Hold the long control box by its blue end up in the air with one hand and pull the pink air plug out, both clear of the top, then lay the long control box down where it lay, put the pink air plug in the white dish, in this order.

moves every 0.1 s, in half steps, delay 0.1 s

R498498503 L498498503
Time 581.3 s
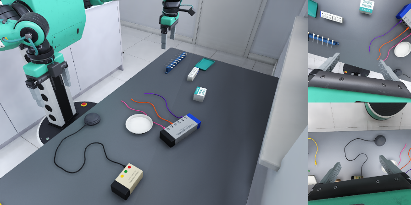C540 R424608384501600500538500592110e332568370 L521604481500600500462500408110e495561570

R498502503 L498502503
R499510502e506512499 L499512502e499516494
R500524503e506526499 L500526503e499530494
R500536503e506536499 L500536503e501542496
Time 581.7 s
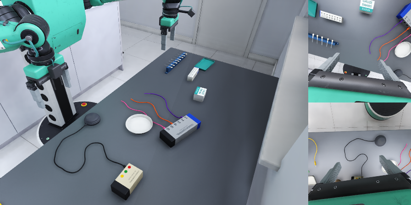C540 R424610384501600500538500592110e332569370 L521606481500600500462500408110e495562570

R499544502e503538500 L499544502e501544498
R498542503e503536500 L498544503e500542497
R498538503e503538500 L498540503e500542497
R499534504e506536499 L498534503e501540496
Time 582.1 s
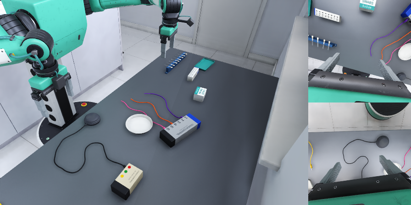C540 R424620384500600500538500592110e332577370 L521616481500600500462500408110e496571570

R499530502e506530499 L498530503e499534494
R499530502e504532501 L500530503e498536496
R499538502e504540501 L500538503e499544494
R500544503e506544499 L499544502e501546496
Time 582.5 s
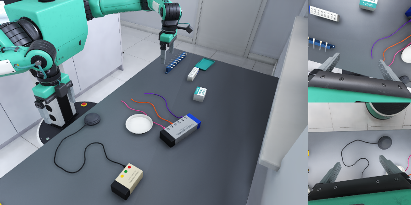C540 R424628384501600500538500592110e332585370 L521624481500600500462500408110e495579570

R500538503e506538499 L499540502e501542496
R498530503e503532500 L498532503e500536497
R498530503e503534500 L498532503e500536497
R498532503e504534501 L498530503e500536497
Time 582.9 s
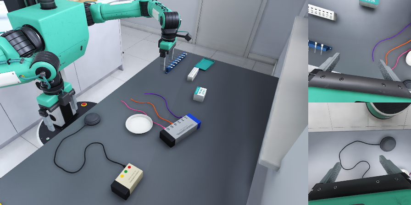C540 R424637384501600500538500592110e332594370 L521633481500600500462500408110e496588570

R499534502e504534501 L499534502e499538494
R500534503e506538499 L500534503e499540494
R500526503e506536499 L500526503e499536494
R499512502e506520499 L498512503e498522496
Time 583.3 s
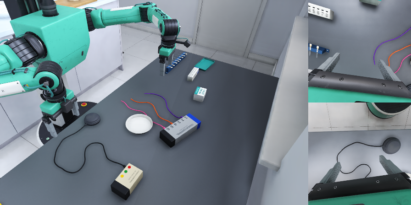C540 R424645384501600500538500592110e332602370 L521641481500600500462500408110e495596570

hold
hold
hold
hold
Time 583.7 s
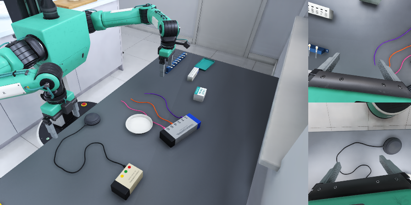C540 R424646384501600500538500592110e332605370 L521641481500600500462500408110e495598570

hold
R524498508504514501500 L498498493495504496497
R554498515512530501500 L496498485492508494490
R585498520518544503500 L497498478490512490500
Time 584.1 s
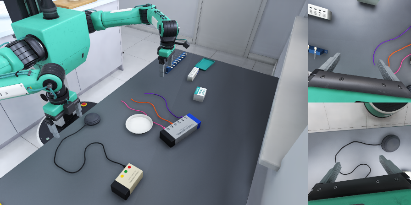C540 R428646385500600503545497589110e334604369 L521641480502600497460498408100e495599570

R602498523524554505496 L495496469485516487492
R614498527526560505500e602464506 L491494461482518484500
R617498527526562502495 L489494457481520481491
R618496525526562502500 L487490453478522479500
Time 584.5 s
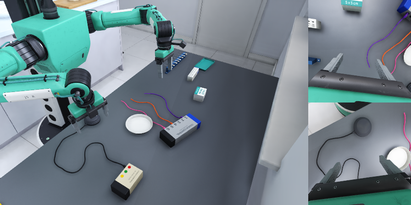C540 R451646390501598521577486562110e354597370 L520641472511598486448493415083e495599570

R618496525526562502500 L488490452477524481491
R620496526525562503500e592494520 L490490453477524481500e502508501
R621496525525562503497e589496524 L490492453477522481491e500508497
R622494523524562501500e587504527 L487490453478522479500
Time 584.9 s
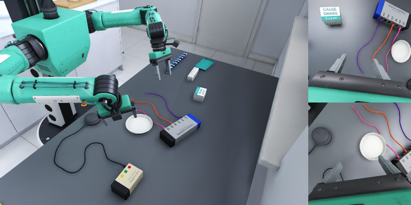C540 R474645395510593536596481522105e374594373 L518639462521593469435490425074e496601571

R622494523524562501500e583510529 L487490453478524479491
R622494523526562502500e582512533 L487488453479524482500
R625494523526564502497e584514537 L487490453479524482492
R623496521523562502500e584518542 L487490453477522481500
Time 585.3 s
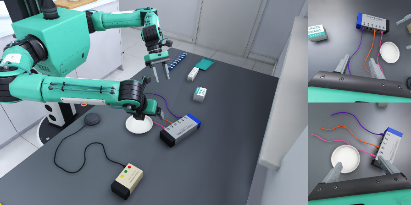C540 R504645400529584546593486467099e393595380 L515637450527581449420490441048e496603571

R622498520523560502500e583518549 L486488452477522481492
R610506519520548500500e581520552 L485488457479522482500
R600514519513536499500e582530558 L486488458479522482494
R589522521508524499500e584546562 L489490464482518484500
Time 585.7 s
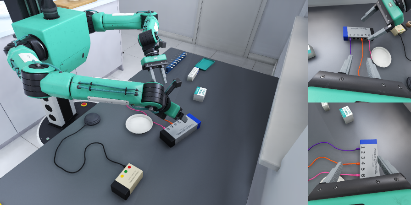C540 R530646405545577545573497432099e410598390 L512635439528568432410495458034e496607569

R577528520506516499500e579552568 L489492472487514488500
R560528517 L491492481490510490500
R542520514 L494494488492506494500
R520510510 L496496495495504496500
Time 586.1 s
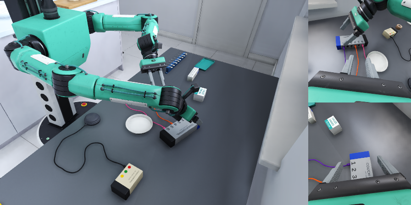C540 R545652408548576544566501425099e426607404 L511634433527559424406499466034e497611568

L496498499498502499497
R496498499
L499498502500500500497
L500498503500500500497
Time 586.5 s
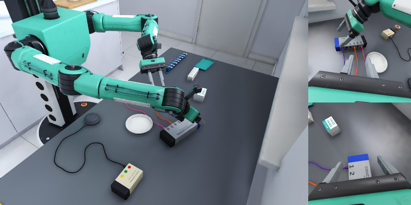C540 R548653409549576543566500425099e430609408 L510634432526557422405500468034e497612568

L499498502
hold
hold
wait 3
R494496505 L498498503
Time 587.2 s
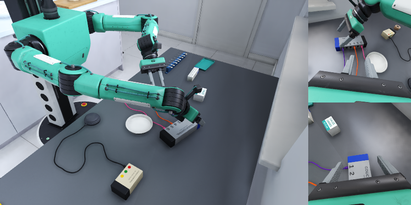C540 R548653409549576543566500425099e430610408 L511634432526557422405500468031e497612568

R491496506
L498496503
hold
hold
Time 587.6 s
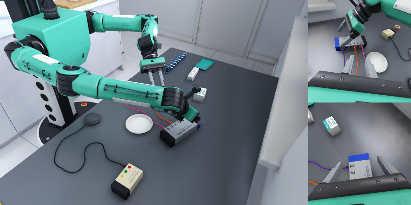C540 R547653409549576543566500425099e429609406 L510634433526557422405500468031e497612568

R501500506500502500491
R508514516
R514530528500502500500
R515540526500502500500
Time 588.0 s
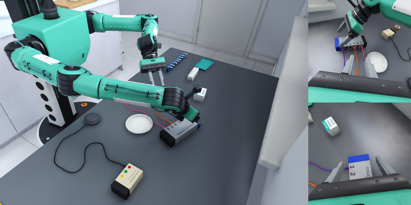C540 R548654410549576543566500425090e430610407 L510633433526557422405500468031e497612568

R514540518500502500496
R511538516
R509532514
R503520510
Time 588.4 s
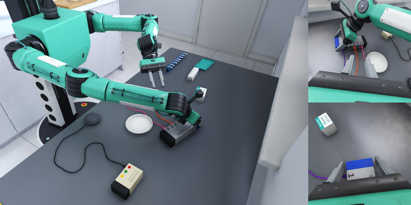C540 R552664415549576543565501424086e434616413 L510634433526557422405500468031e497612568

hold
L497498500
R496496502498500499460
R496496502500500500460
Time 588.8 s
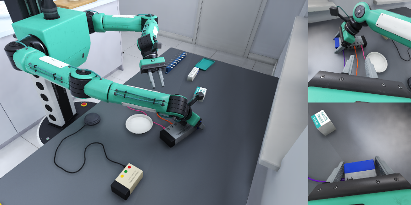C540 R553666416550576543565501424086e435618415 L510633433526557422405500468031e497612568

R495498504500500500460
R495498504500500500490
R495498504500500500490
R495498504500500500490
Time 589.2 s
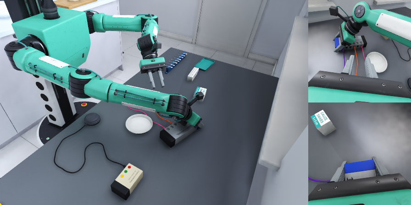C540 R553666415550576542565500424070e435618415 L510634433526557422405500468031e497612568

hold
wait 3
R495494504 L497498498
R495486504 L494498491
R494466501500502500500 L493500485
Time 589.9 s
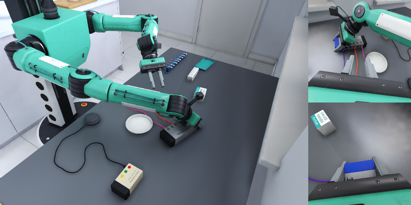C540 R553666416550576542565500424070e435618415 L510634432526557422405500468031e497612567

R494444501 L491500481
R490428500499508502500e492456491 L490498480
R486428502499516502500e476446472 L489498477
R482436497499524502500e464448464 L491500476
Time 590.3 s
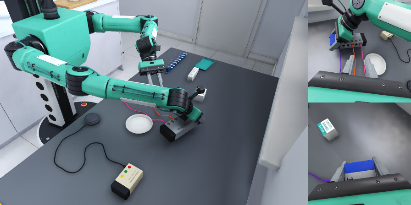C540 R553659415551575542564500423070e433611412 L509634429526557422405500468031e496612563

R481452496499528502500e467452468 L491500478
R479460495499530502500e467450473 L493498482
R480464497499530502500e470452483 L495498486
R484470498499526502500e479460495 L493498490
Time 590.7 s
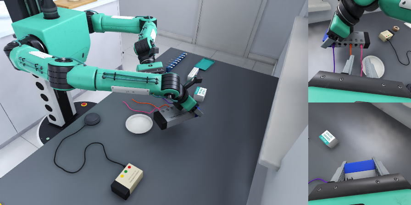C540 R550647414558575532548500412070e424599402 L508634423526557422405500468031e495612558

R486476499499518502500e492470501 L495498494
hold
R496494502499502502500 L499498502
R498498503
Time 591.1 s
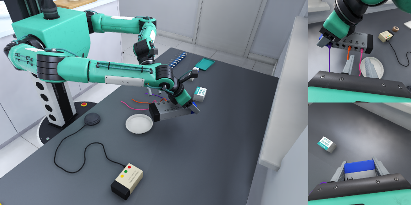C540 R547641414562575521532500405070e419591401 L507634421526557422405500468031e494612556

hold
hold
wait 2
R499496502 L499496504
hold
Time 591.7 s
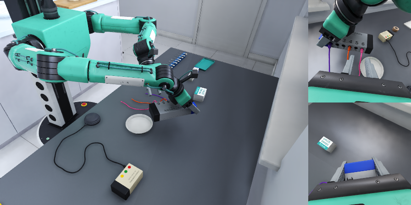C540 R548642414562575521532500405070e419591401 L507635421526557422405500468031e494612556

hold
R498494503
hold
L499502492501500498496
L501508476
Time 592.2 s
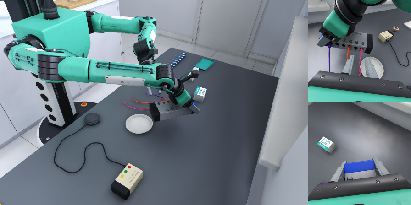C540 R548641414562575521532500405070e420591401 L507634421526557422405500468031e494612556

L500514466503500500500
L504514468
L505514474
R496496505 L505512479
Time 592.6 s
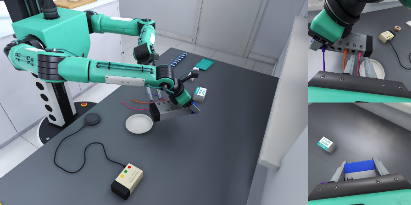C540 R548641413562575521532500405070e420591401 L508637414526559423405501468027e492613549

L504508488
L501502496
hold
hold
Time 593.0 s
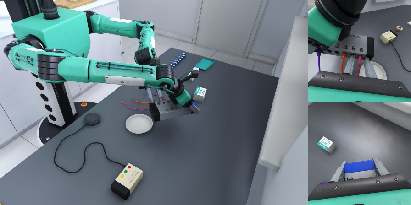C540 R548641414562575521532500405070e420591401 L509640411526559423405501468027e491615546

L498498503498500499473
hold
L500498503500500500500
L499496502
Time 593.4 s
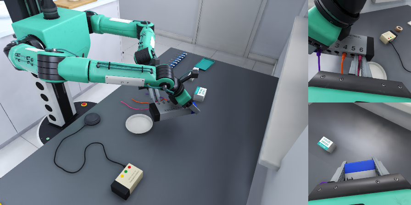C540 R548641414562575521532500405070e420591401 L509640411527558423405501468008e491615546

hold
hold
L497496508500502500500e500494503
L496496512500504500500e503496510
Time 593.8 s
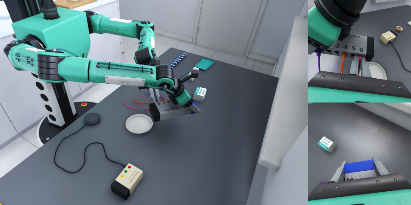C540 R548641414562575521532500405070e420591401 L509640411526558423405501468007e491615546

L496496512500504500500
L496498512500504500500
L495498514502504501500
L494498515
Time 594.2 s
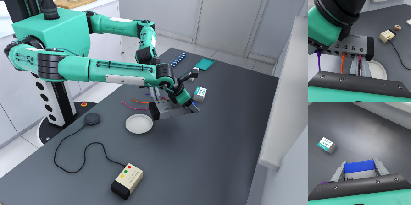C540 R548641414562576520530501405070e420591401 L509640412524558423404501471007e491614547

L494498515
L493498517
R498496496 L491498518
L493498517
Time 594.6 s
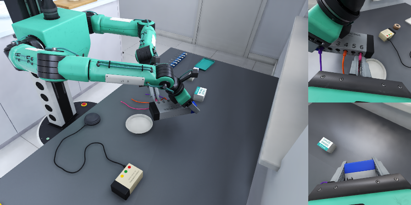C540 R548641414562575521531500405070e419591401 L508640414523559423404501472007e492614549

hold
hold
hold
R502504504499492502500 L491504508
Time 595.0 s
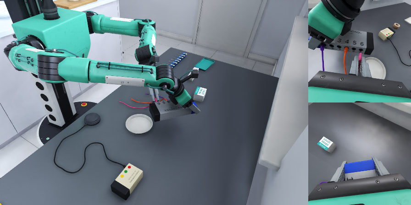C540 R548641414562575521532500405070e420592401 L508640416523559423404501472007e493614551

R508514506499482502500 L482510514
R512524507499476502500 L478516516
R512526507499472502500 L475516517
R513528509499470502500 L477512515
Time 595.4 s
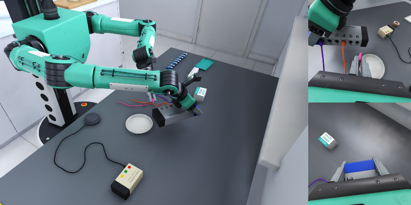C540 R550645414559576528543500410070e423598403 L505642418523559423404501472007e493615553

R511530508499470502500 L483508513
R510542507499474502500 L490504507
R505552506499482502500
R499556504499492502500
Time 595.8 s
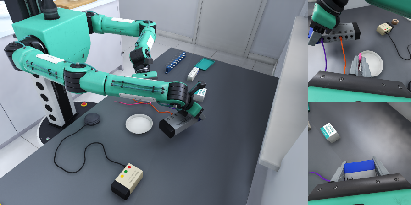C540 R553655415550576542563500423070e433610412 L501645420523559423404501472007e494617555

R495552504
R493536502
R495522504498500499518
R495508504
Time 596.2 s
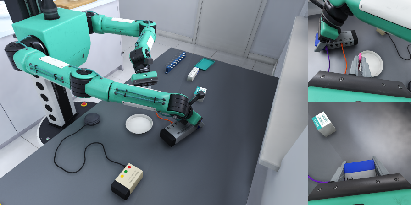C540 R554666415550576543565500424070e436618416 L501645420523559423404501472007e494617555

hold
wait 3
R495498504
hold
R492498504
